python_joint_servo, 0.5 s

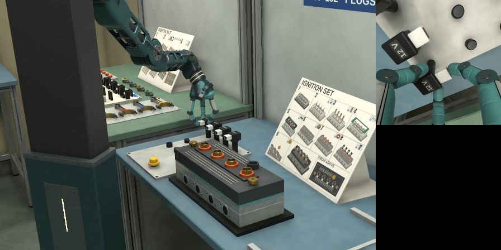R joints 3 39 41 -40 -85 -80, 562 -96 73, 0 0 -100, 12 99 0, 36, tips 0 -26 153, 22 13 153, -23 13 153. Torso joints 845. Base. Camera -1177 -884 715, 85 42 -33, 42 -90 -6
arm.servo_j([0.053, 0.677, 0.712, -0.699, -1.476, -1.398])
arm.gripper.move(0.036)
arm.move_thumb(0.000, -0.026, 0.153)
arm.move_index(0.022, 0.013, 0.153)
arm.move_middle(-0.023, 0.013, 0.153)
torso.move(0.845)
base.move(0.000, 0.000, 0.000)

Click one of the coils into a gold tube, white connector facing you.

arm.servo_j([0.053, 0.666, 0.755, -0.698, -1.501, -1.419])
arm.gripper.move(0.018)
arm.move_thumb(0.000, -0.013, 0.148)
arm.move_index(0.008, 0.005, 0.146)
arm.move_middle(-0.007, 0.004, 0.146)
base.move(0.000, 0.000, 0.001)
